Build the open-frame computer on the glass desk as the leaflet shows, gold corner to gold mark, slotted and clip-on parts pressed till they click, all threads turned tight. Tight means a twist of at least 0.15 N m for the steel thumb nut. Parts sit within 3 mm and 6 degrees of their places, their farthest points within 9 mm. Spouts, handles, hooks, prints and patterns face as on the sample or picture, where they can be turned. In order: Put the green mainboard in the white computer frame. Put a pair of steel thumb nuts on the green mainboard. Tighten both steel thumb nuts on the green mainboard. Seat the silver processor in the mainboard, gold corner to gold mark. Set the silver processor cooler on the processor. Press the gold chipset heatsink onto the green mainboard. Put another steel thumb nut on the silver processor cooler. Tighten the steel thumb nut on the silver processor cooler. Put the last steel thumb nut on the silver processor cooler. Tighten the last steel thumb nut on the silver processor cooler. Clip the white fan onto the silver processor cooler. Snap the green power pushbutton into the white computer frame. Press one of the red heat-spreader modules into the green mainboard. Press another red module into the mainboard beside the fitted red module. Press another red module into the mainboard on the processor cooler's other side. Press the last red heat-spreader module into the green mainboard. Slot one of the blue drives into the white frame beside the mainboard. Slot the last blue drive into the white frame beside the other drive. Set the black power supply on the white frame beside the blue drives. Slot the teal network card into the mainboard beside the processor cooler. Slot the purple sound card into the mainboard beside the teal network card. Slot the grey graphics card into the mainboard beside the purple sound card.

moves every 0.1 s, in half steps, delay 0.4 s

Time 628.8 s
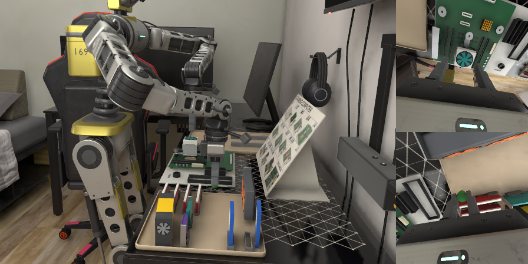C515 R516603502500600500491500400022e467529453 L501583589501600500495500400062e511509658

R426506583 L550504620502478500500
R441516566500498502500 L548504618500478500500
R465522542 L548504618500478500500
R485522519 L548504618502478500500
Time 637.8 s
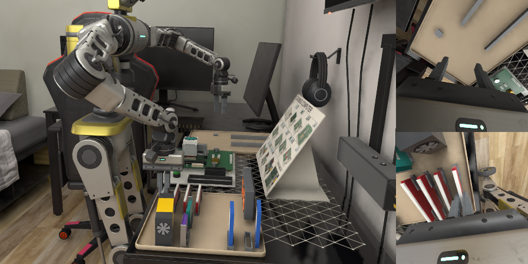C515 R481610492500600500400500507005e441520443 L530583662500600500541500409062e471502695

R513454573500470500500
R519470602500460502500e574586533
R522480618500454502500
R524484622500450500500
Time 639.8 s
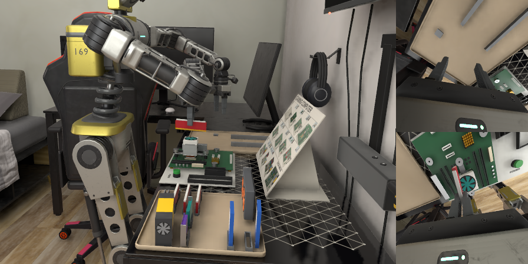C515 R498581593499600500478499403005e501536521 L530583663500600500541500409062e471502695

R502572498e478536500
R500556498
R500536500
R500516500
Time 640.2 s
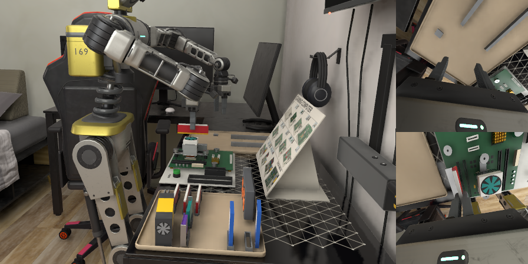C515 R499590603500600500492500400005e499536531 L530583663500600500541500409062e471502695

hold
hold
R500504498
R502510498
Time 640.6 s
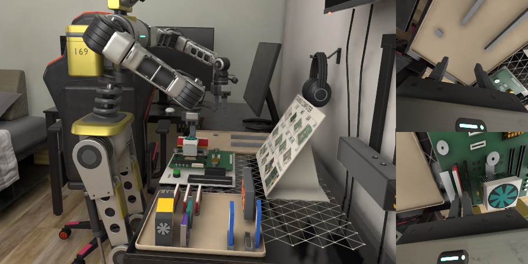C515 R500602603500600500491500400005e495542531 L530583663500600500541500409062e471502695

R502512498498500500500
R500512500
R500510500
R500510500
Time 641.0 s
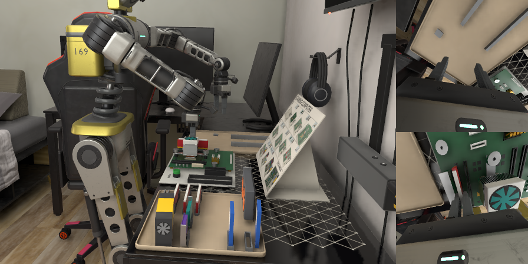C515 R500604603500600500491500400005e495542531 L530583663500600500541500409062e471502695

R500508500
hold
R500502500
hold
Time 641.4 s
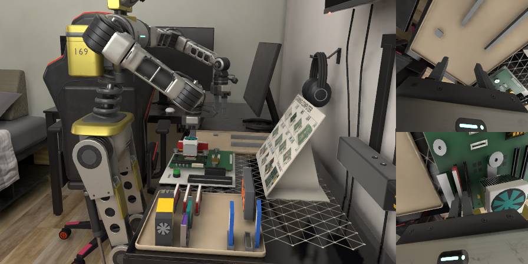C515 R500606603500600499491499400005e494543531 L530583663500600500541500409062e471502695

hold
R500506500
R500512500
R500520500
R500528498
R500532498
R500534498
R500536498
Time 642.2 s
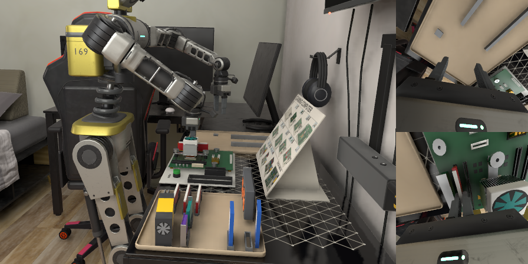C515 R500607603500600499491499400005e494543532 L529583662500600500541500409062e471502695

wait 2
R500526498
R500516498
R500508498
R500498498500500500500
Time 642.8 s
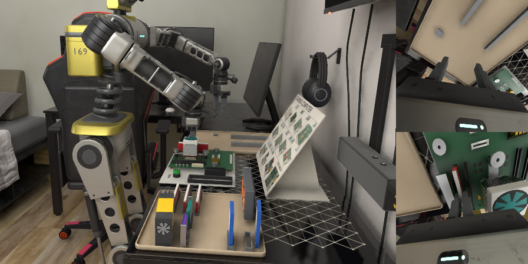C515 R500607603500600500492500400005e494544532 L529583662500600500541500409062e471502695

hold
R500496500
hold
hold
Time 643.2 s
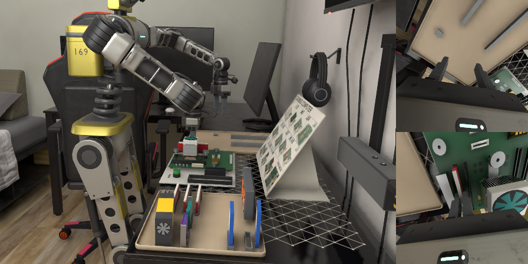C515 R500607603500600500492500400005e494544531 L529583663500600500541500409062e471502695

R500498500
R500500500500500500510
R500500500500500500507
hold
hold
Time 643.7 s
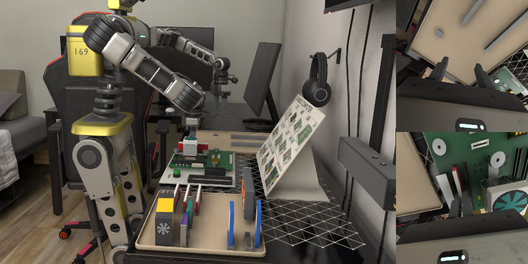C515 R500607603500600500491500400005e494544531 L530583663500600500541500409062e471502695

R500500498
R500488498
R500470500
R500442500
R500422496500502500500e522470496
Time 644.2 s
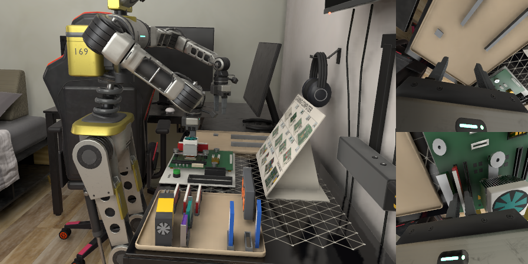C515 R500607603500600500492500400012e494544531 L530583663500600500541500409062e471502695

R499422482500508500500e523470482
R495436462498516500508
R491466427498528500500
R489492397500540500500
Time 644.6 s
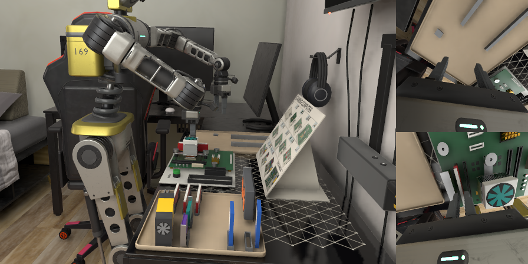C515 R500598602500600500491500400012e495542531 L530583663500600500541500409062e471502695

R488510379500548502500
R487514373500552502500
R487516373500552500500e461514373
R487516373500552500500e453504374
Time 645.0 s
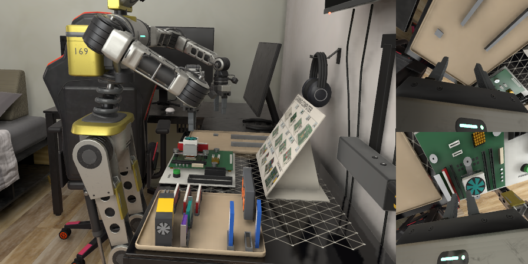C515 R499587591501600499476500403020e499538522 L530583663500600500541500409062e471501695

R487516373498552502500e440496378
R485516373498550502500e428488381
R487516373500550500500e418476384
R487516371500550500500e410466389
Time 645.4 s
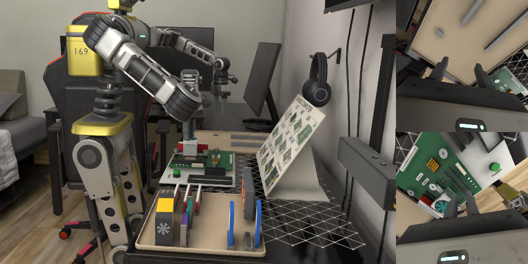C515 R496589564501600500441501419020e493543496 L530583663500600500541500409062e471502695

R487514371498552500500e405452399
R487514373498552500500e402440411
R487514373500550500500e401430425
R487516373500550502500e408424439
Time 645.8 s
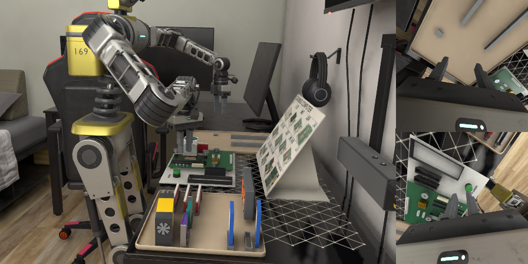C515 R493593536500600501415500447020e478541469 L530583663500600500541500409062e471502695

R490520385498546500500
R491524405498538500500
R492524439500524500500
R496520470500510500500
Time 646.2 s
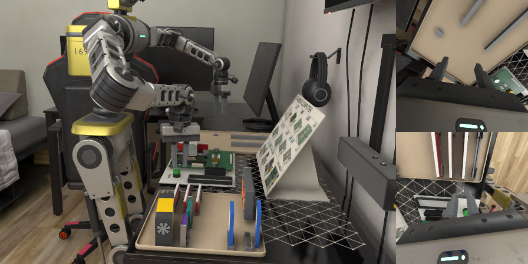C515 R491596509500600500402500482020e457528449 L530583662500600500541500409062e471502695

hold
R500504498
R500500500500500500500
R500500500
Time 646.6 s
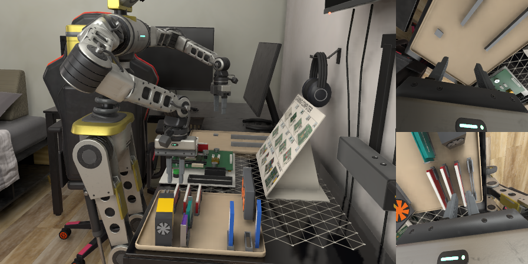C515 R489601492500600500400500506020e445517443 L530583662500600500541500409062e471501695

hold
R500506502
R502514502
R500526500500502500500
R500536500
R500536500
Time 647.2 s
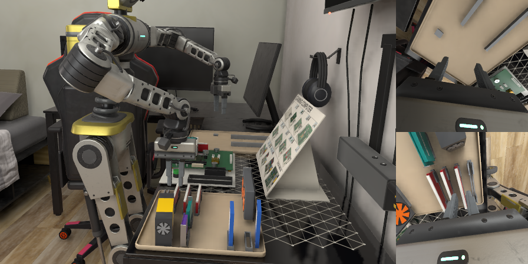C515 R489601491500600500400500507020e444517443 L530583662500600500541500409062e471501695

R500530500
R502520502
R500512500
hold
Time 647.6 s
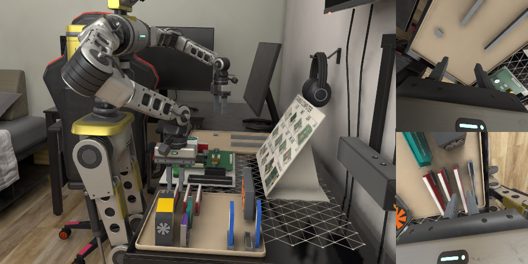C515 R489607491500600500400500508020e445519444 L530583662500600500541500409062e471501695

hold
R500500500500500500480
hold
hold
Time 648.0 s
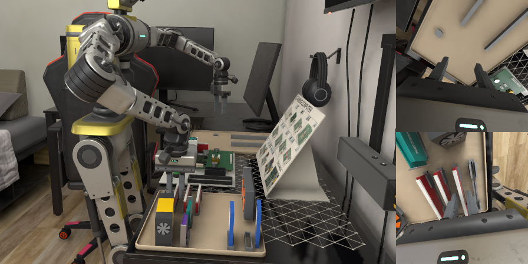C515 R489611491500600500400500508020e446522445 L530583663500600500541500409062e471501695

hold
hold
hold
R500494500
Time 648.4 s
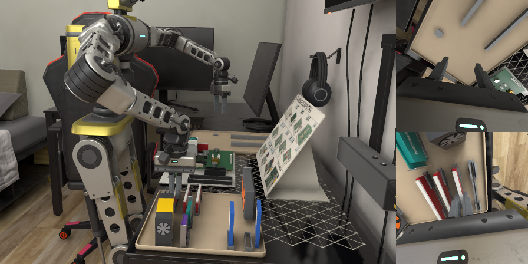C515 R489612491500600500400500508005e446522445 L530583663500600500541500409062e471501695

R500484500
R500468500
R500452500
R502430502
R501418508500496500500
R504426532500486500500
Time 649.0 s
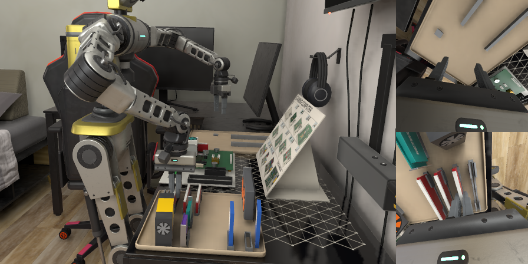C515 R489610491500600500400500508005e446521444 L530583662500600500541500409062e471501695

R506444561500474502500
R510466593500462502500e568552525
R514484615500452500500
R515492627500446500500
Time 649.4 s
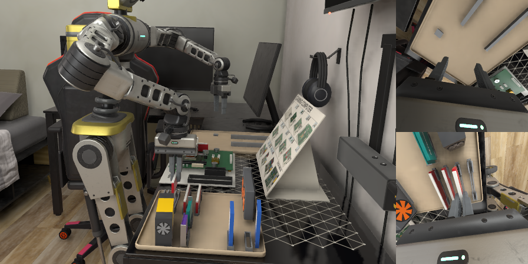C515 R489596492500600500400500507005e443515442 L530583662500600500541500409062e471501695

R513494629500446500500
R513494629500446500500e608560596
R513494631502446500500e603544607
R515492631502444498500e592534615
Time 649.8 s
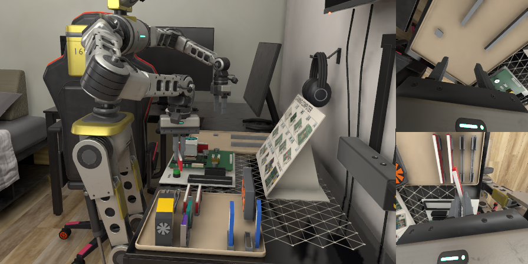C515 R491588510500600500402500480005e456524448 L530583662500600500541500409062e471502695

R513492631502444500500e582522622
R513492631502446500500e571510625
R513492631502446500500e561498627
R513492631502446500500
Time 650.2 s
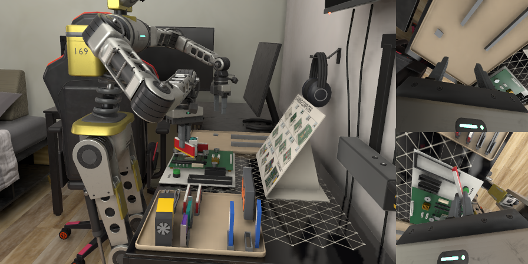C515 R494586538500600499418499443005e479538468 L530583662500600500541500409062e471501695

R513494629502446498500
R512498621502450498500
R511508607502456500500
R509530575502468500500
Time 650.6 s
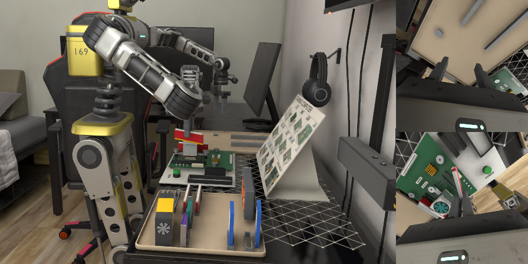C515 R497585566500600499448499415005e495541495 L530583663500600500541500409062e471502695

R505554542502482500500
R503570518502492500500
R500572504e486520503
R500556498
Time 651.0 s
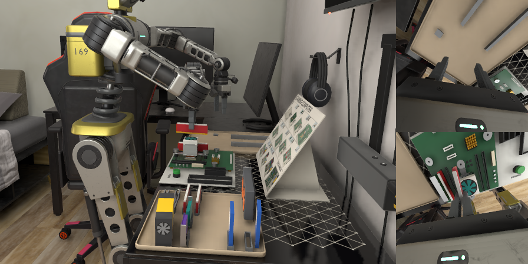C515 R499585592500600499483499402005e500538520 L530583663500600500541500409062e471502695

R500536498
R500518500
hold
hold
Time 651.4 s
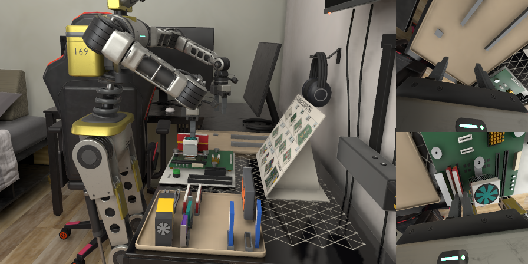C515 R500598598500600500492500400005e497541526 L530583662500600500541500409062e471502695

hold
R500504500
R498508500
R498510500
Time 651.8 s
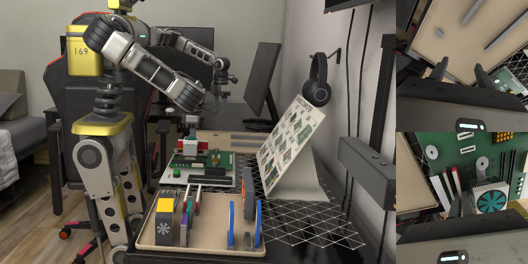C515 R500603597500600500491500400005e496543526 L530583663500600500541500409062e471502695

R500510500
R500510500
R500510500
R500508500
hold
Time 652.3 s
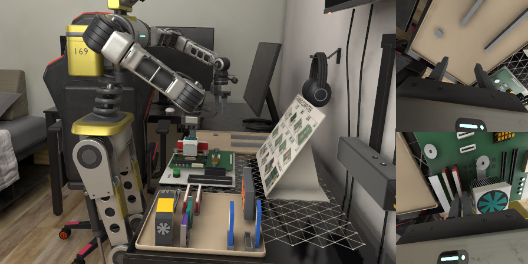C515 R500605597500600500491500400005e496543526 L530583663500600500541500409062e471502695

R500502500
hold
hold
R500506500
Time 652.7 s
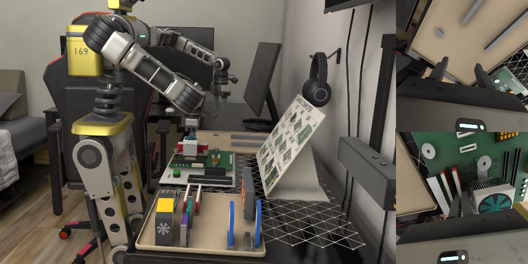C515 R500607597500600500491500400005e495544526 L530583663500600500541500409062e471502695

R500510500
R500518500
R500526500
R500532498
R500534498
R500534498500502500500
hold
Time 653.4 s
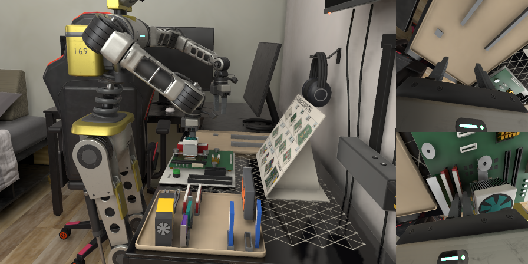C515 R500607598500600500491500400005e495544526 L529583662500600500541500409062e471501695

hold
R500526498
R500516498
R500506500
R500498500
R500496500
hold
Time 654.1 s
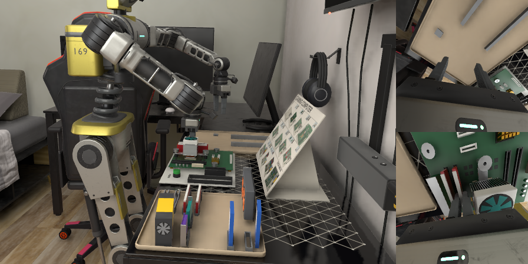C515 R500607598500600500491500400005e495544526 L529583662500600500541500409062e471502695

hold
R500498500
R500500500500500500510
R500500500500500500507
hold
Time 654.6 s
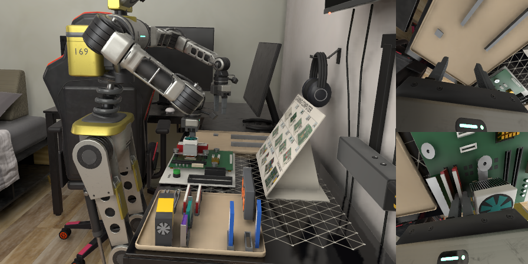C515 R500607598500600500491500400005e495545526 L530583663500600500541500409062e471502695

hold
R500498500
R500486498
R500470498
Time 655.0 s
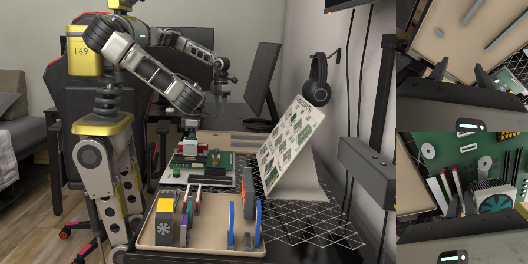C515 R500607598500600500491500400012e495544526 L530583663500600500541500409062e471501695

R500444500e518476499
R500422500e524468500
R500414494500502500500e522468496
R499422484498508500500
R499448456498520500500
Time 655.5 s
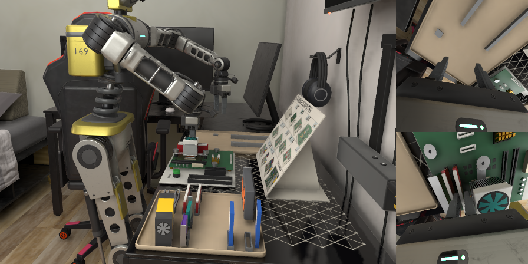C515 R500604597500600500491500400012e495544526 L530583663500600500541500409062e471502695

R497476426500530500508
R497502398500542500500
R496518383500548502500
R497524377500550502500e466516379
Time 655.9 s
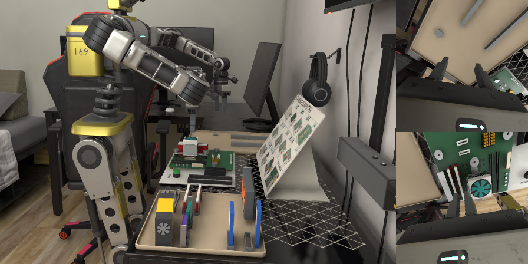C515 R500587596500600500489500401012e500537524 L530583662500600500541500409062e471502695

R497524377500552500500e456508379
R497524377500552500500e444502382
R497524377498552500500
R497524377498550500500
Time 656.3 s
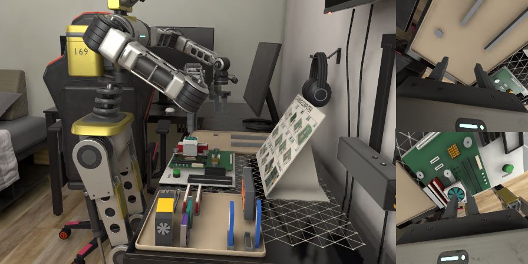C515 R499585576500600500461500408020e498540504 L530583662500600500541500409062e471502695

R497524377500550500500
R497524377500552500500
R497522377500552502500e416456414
R497522377498550502500e419448424
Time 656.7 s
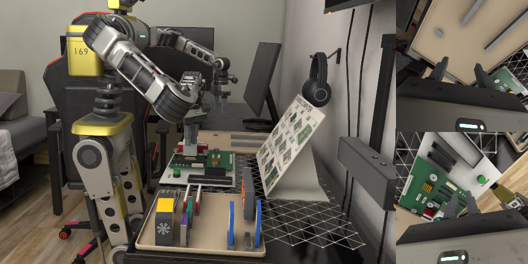C515 R499590549500600500429500430020e486541478 L530583662500600500541500409062e471502695

R497522377498550500500e420444436
R496522381500548500500
R498520390500546500500
R498516416498534500500
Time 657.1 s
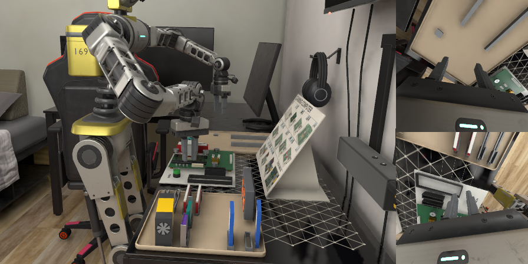C515 R498595523500600500408500462020e468535457 L530583662500600500541500409062e471502695

R500510448498522500500
R500504476500510500500
hold
hold
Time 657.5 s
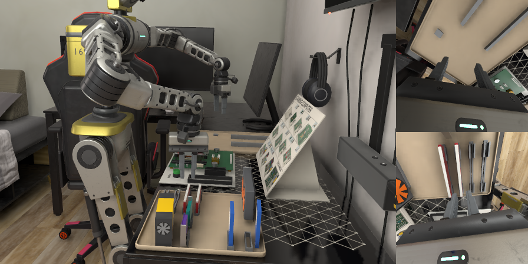C515 R497600498500600500400500497020e452523446 L529583662500600500541500409062e471502695

R500500500
R500502500
R500508500
R500514502
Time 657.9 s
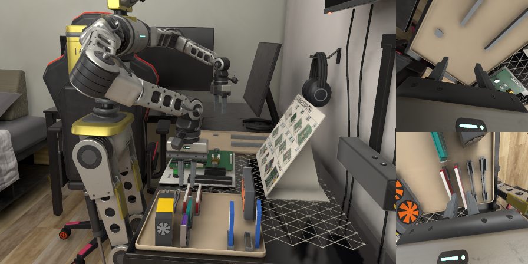C515 R497601490500600500400500507020e448520444 L530583663500600500541500409062e471502695

R500526502
R500536500
R500538500
R500532500
R500520500
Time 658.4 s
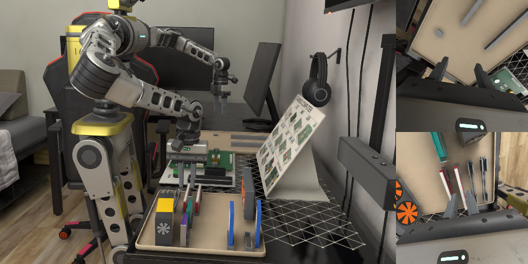C515 R497603490500600500400500507020e449521445 L530583663500600500541500409062e471502695

R500510500
R500504500
R500502500
hold
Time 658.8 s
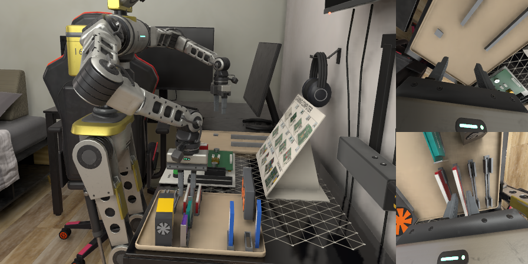C515 R497610491500600500400500507020e450525446 L530583662500600500541500409062e471502695

R500500500500502500480
hold
hold
hold
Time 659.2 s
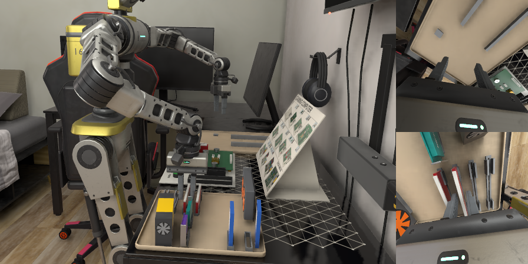C515 R497612491500600500400500507020e450525446 L530583663500600500541500409062e471502695

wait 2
R500494500
R500484500
R500466500
R500450502500498500500
R501436508500494500500
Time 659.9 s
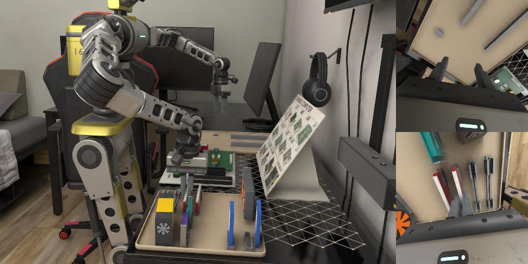C515 R497612490500600500400500508005e450525446 L530583662500600500541500409062e471502695

R500430522500488500500
R500448556500470500500
R502472588500452500500e552534524
R502494614500438500500e575556541
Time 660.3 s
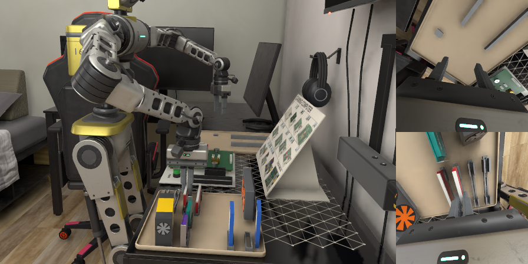C515 R497605491500600500400500507005e449522445 L530583662500600500541500409062e471502695

R501506628500430500500e588566560
R501510634500426500500e593568577
R501508632500426500500e592560589
R501508632502426500500e587550598
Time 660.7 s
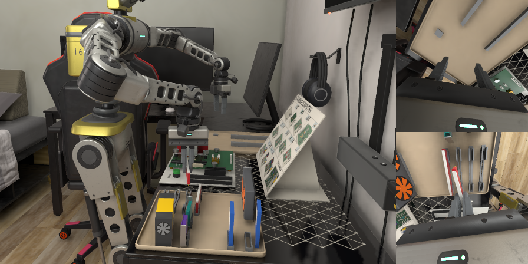C515 R497594502500600500401500486005e454523447 L529583662500600500541500409062e471502695

R503508635502428500500e583538608
R501508634500428500500e576526616
R501510630500428500500e566516619
R500518612502438500500e547510604
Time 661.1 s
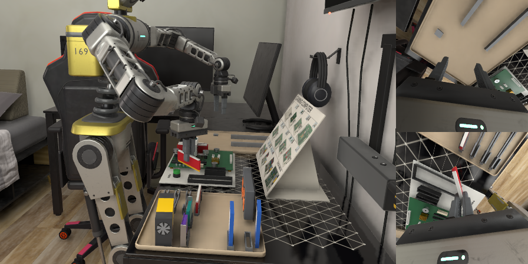C515 R497595530500600499422500437005e473537462 L530583663500600500541500409062e471502695

R500524590502452500500
R500526554502470498500
R500522526502486498500
R500514506502496500500
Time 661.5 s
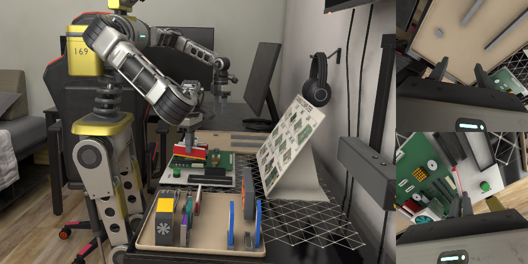C515 R498598558500600499466499406005e490543487 L530583663500600500541500409062e471502695

hold
hold
hold
R498504500
